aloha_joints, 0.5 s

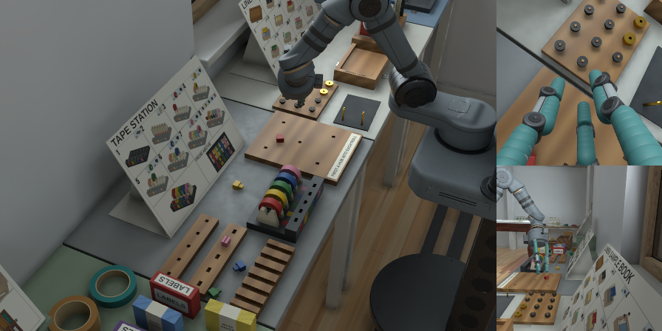R joints 3 -30 23 124 -67 60 -119, 548 -38 106, 22 -58 -79, -23 -82 53, 35. Torso joints 669. Base. Camera -22 1412 1232, 33 -66 -67, -90 -44 -1
[0.044, -0.524, 0.407, 2.163, -1.177, 1.050, -2.086, 0.27, 0.669, 0.000, 0.000, 0.000]

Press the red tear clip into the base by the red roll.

[-0.087, -0.564, 0.459, 2.139, -1.220, 1.129, -2.322, 0.27, 0.669, 0.000, 0.000, 0.000]
